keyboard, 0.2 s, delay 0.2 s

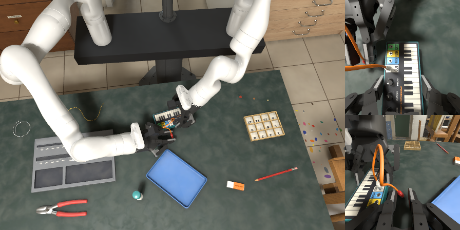R -9 904 271, 84 47 28, 32 0 -95, 24. L 23 919 361, -48 86 -16, -31 0 95, 69. Camera 1744, 1 93 37, 100 -1 0

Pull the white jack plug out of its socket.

R> a10 r3 s3 e1 L> x10
